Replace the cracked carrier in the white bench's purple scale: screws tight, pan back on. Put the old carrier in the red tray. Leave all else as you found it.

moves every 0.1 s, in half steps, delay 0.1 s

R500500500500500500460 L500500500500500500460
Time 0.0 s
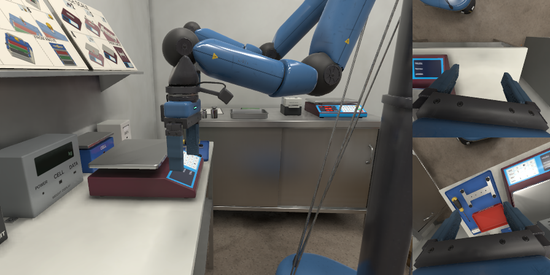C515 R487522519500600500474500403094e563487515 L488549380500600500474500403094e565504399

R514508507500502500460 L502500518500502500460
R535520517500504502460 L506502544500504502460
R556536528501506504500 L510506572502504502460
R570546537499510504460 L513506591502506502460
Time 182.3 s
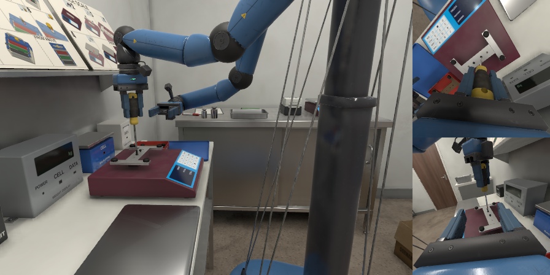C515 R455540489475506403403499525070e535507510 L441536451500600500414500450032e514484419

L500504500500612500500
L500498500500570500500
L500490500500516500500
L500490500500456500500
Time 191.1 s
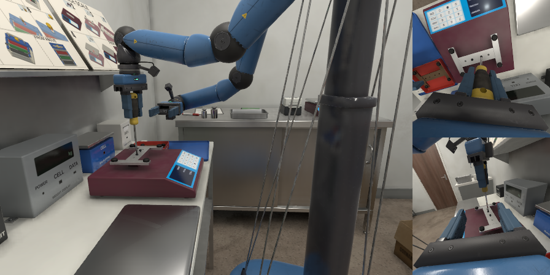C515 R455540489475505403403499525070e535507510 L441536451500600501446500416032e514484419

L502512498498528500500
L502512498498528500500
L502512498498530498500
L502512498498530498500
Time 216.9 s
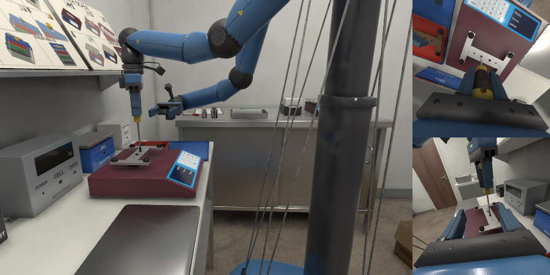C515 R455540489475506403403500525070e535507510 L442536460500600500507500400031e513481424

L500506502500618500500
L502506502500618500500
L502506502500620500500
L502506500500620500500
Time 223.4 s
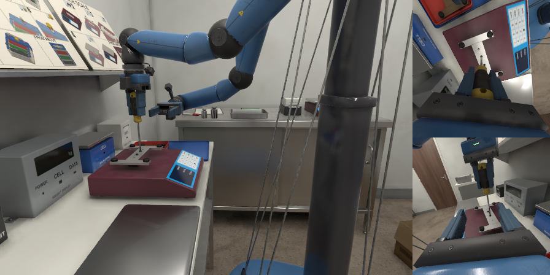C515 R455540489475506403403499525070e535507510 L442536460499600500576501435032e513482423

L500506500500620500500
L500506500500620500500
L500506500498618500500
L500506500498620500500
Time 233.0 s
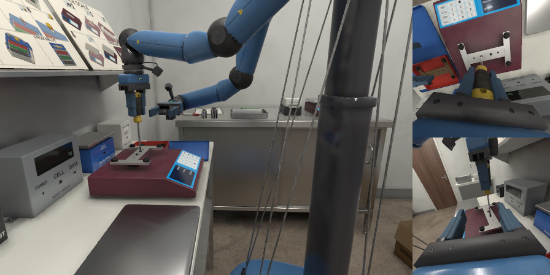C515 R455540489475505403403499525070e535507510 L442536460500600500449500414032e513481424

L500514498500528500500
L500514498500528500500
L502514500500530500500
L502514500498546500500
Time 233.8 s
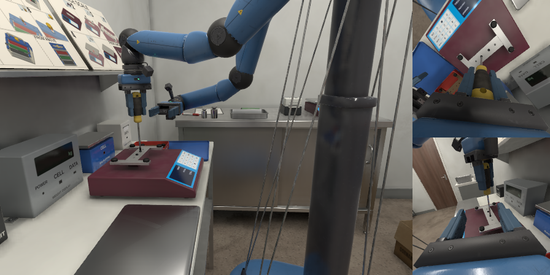C515 R455540489475505403403499525070e535507510 L442536460500600500414500449032e513481424

hold
hold
hold
R502500500500500500464 L500496500
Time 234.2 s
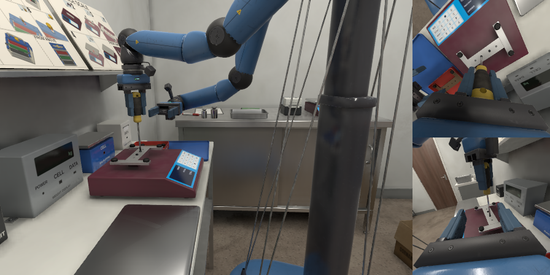C515 R455540489475506403403500525070e535507510 L442536460501600500423501436032e512481424

R500500500 L502492500500492502500
L502482502500456502500
L503474503500418502500
L507476505500400500500
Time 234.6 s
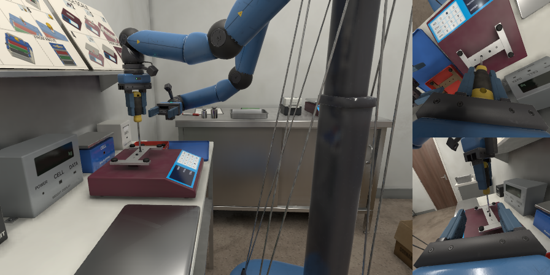C515 R455540489476506403403500525070e535507510 L442535460499600500433500426032e513482424

L508480506500396500500
L511484514502396500500
L519492520502396500500
L521496522502396498500
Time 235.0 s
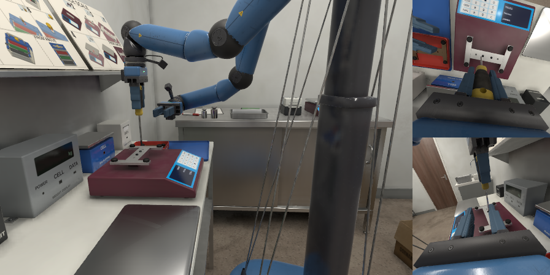C515 R455540489476506403403500525034e535507510 L444530463499600500515500401031e515482425

L522494524500398500500
L521494520500398500500
L516496515502396500500
L513496511502396500500
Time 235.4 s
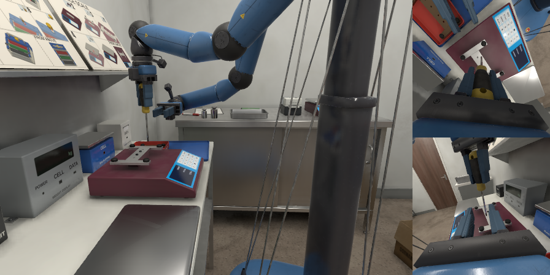C515 R455540489476506403403500525034e535507510 L448529468499600500580501441031e517483427

L513498511500404500500
L508498506500440500500
L502498502500478500500
L500498500
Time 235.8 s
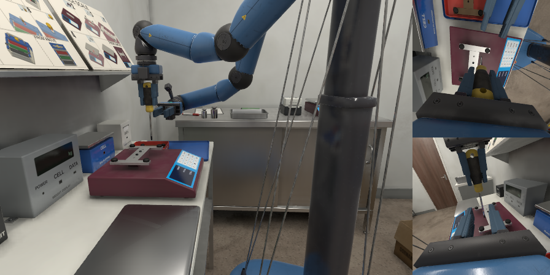C515 R455540489476506403403500525034e535507510 L450529469499600500600501491031e518483428

hold
hold
hold
R496500480500496500500
R491500461500490500500
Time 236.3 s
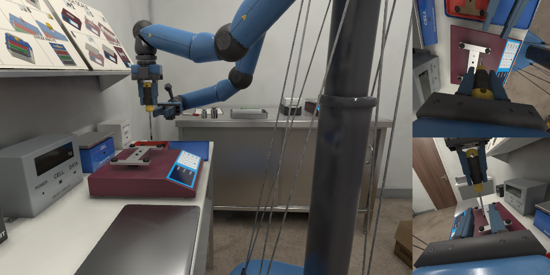C515 R455540489475506403403500525034e535507510 L450529469499600500600501493031e518483428

R490500449500488500500
R490502445500488500500
R490500445500486500500
R488500447500486500500
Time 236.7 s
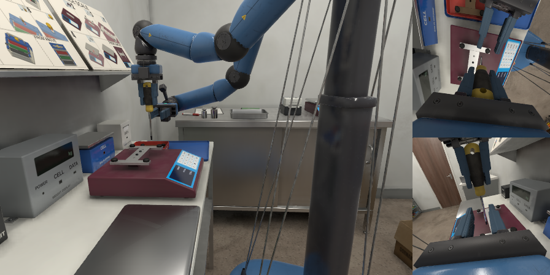C515 R453540479484505401401500516034e531507509 L450529470499600500600501493031e518483428

R490500455500490500500
R492500465502492500500
R498500480
R501500494500498500500
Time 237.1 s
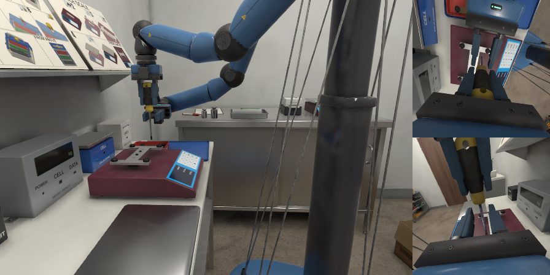C515 R450540469492506400400500508034e526505508 L450529469499600500600501493031e518483428

hold
R500498502500500500466
hold
hold
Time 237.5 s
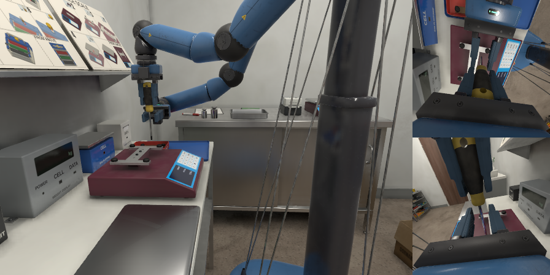C515 R450540468493506400400500507034e525505508 L450529469499600500600501493031e518483428

hold
hold
hold
hold
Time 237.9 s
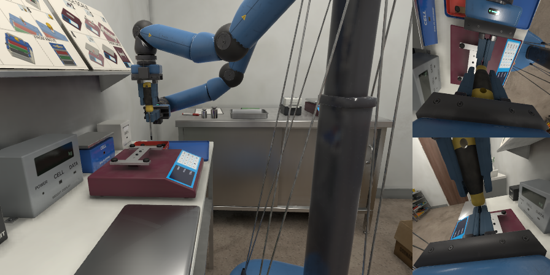C515 R450540468493506400400500507005e525505508 L450529469499600500600501493032e518483428

hold
L500500500500500500528
hold
hold
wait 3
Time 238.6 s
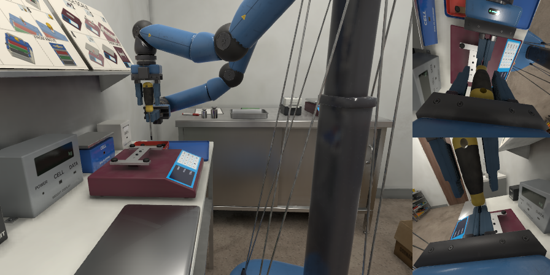C515 R450540468493506400400500507005e525505508 L450529470499600500600501493057e517483428

hold
hold
L502498500500524500500
L502498500500566500500
L500500500500594500500
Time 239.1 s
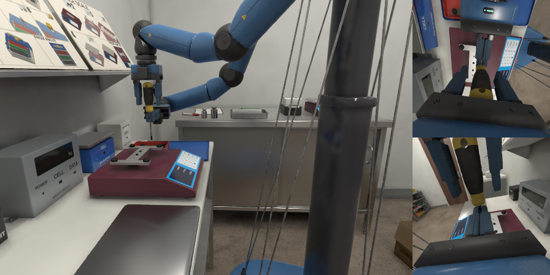C515 R450540468493506400400500507005e525505508 L450529469499600500598501479060e518483428

L500500500500602500500
L500498500500602500500
L500498500500602500500
L500500500500602500500
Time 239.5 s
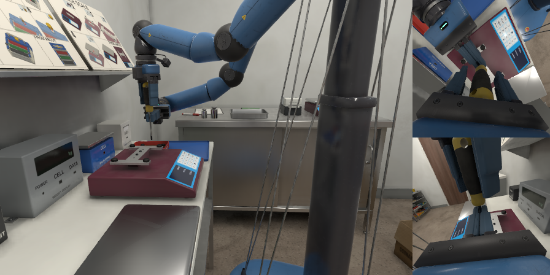C515 R450540468493506400400500507005e525505508 L450529470499600500555501417060e518483428

L502500500500602500500
L502500500500580500500
L500498500500538500500
L500498500
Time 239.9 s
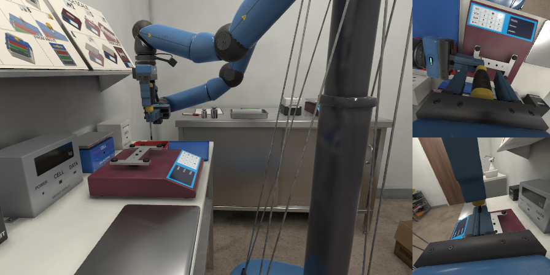C515 R450540468493506400400500507005e525505508 L450529469500600501494501400060e518483427

hold
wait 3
L502500502
hold
hold
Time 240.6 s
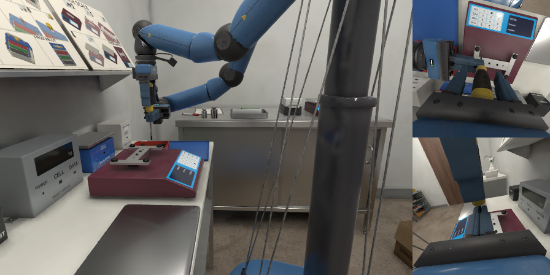C515 R450540468493506400400500507005e525505508 L450529470500600501493501400060e518483428

hold
R528500498
R557500497500500502500
R576508499506500507500
R577516507514498515500
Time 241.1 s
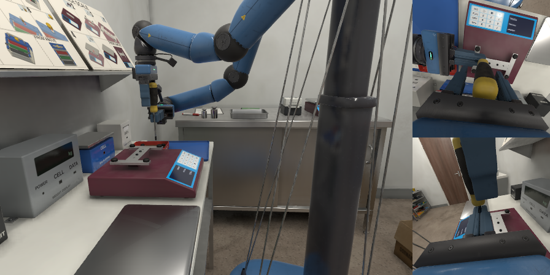C515 R456541468493507400400499507005e532507506 L450529470500600501493501400060e518483428

R545528518524494525500
R505538530532492534500
R483544541535490537500
R480544546537488539500
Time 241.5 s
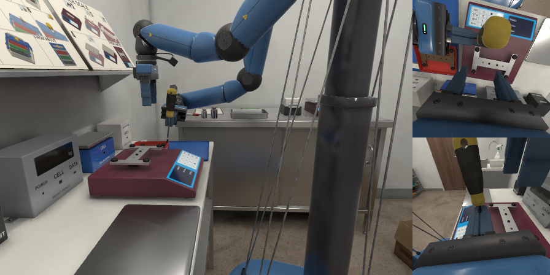C515 R466546472493522403402480502005e541509504 L451529470500600501493501400060e518483428

R482542549539486536500
R486538555539484534500
R487534560539482534500
R487532562538480532500 L501500496500500500460
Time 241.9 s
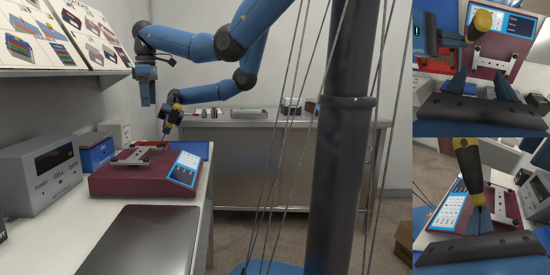C515 R462556483494547412412456483005e538508506 L450529470500600501493501400060e518483428

R489532568540478530500 L498508474500500500460
R488528573539476528500 L496518448500500500460
R489524576539474526500 L494524430
R489520580540474524500 L494526419500500500460
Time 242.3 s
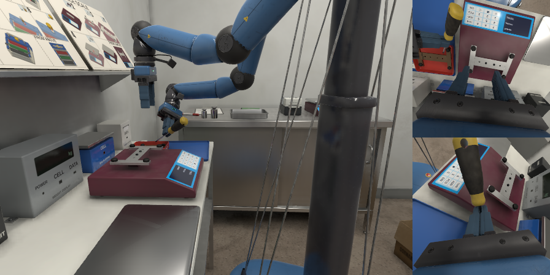C515 R459564500493572431432446451005e534507509 L450532462500600501493501400037e519487422

R493516586542472521500 L495528415498500500470
R496510591541468517500 L497528416
R499506595540468515500 L496526417
R499502597540466514500 L494526417500500500500
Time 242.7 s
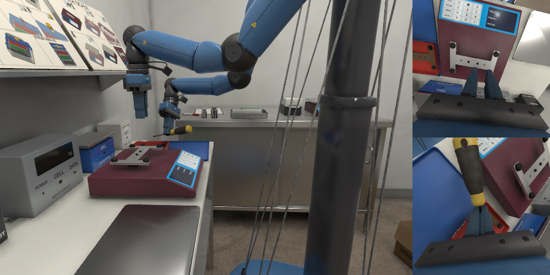C515 R458567520494589454455457422005e532507511 L449538444500600500493500400014e522493413

R500496600541466509500 L496528417
R503492602542464505500 L496528417
R509488603541464501500 L497528416
R511492604538466497500 L499526416
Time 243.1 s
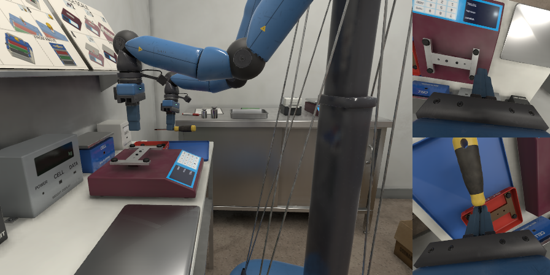C515 R458567539496598478478478405005e530506513 L447543428500600501493501400000e524495407

R508524590528476498500 L502526418500500502500
R508562570516486498500 L504526417
R505580550508494498500 L506528417
R503580532 L508526418498500502500
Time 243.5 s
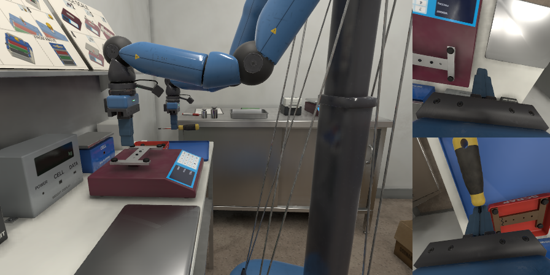C515 R460575560500600499497499400005e526504518 L448550407499600501493501400000e528498397

R499568515 L512528417
R500552502 L514526417500500502500
R502536498 L516526416501500504500
R502522498 L518526418501500504500
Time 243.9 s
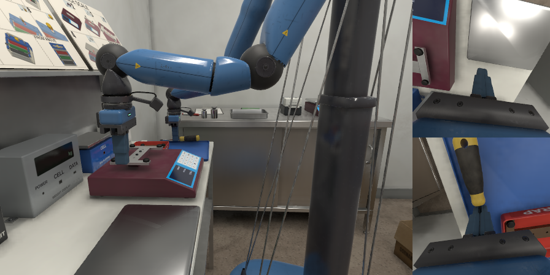C515 R460588563500600500497500400005e522502521 L449555391498600501493501400000e531500392

R500510498 L521526419501498504500
L521526419
L521524419500500502500
L519524420501500504500
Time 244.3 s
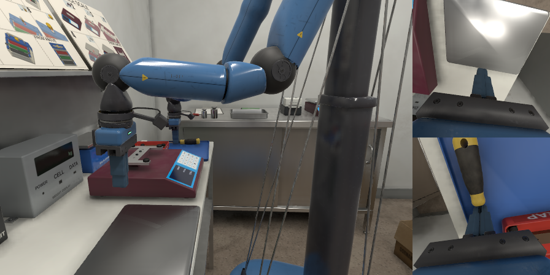C515 R460590563501600500497500400005e521501522 L454561372495600502494502400000e535502386

L521526419
L521526419499500504500
L521526419
L521526419500500502500
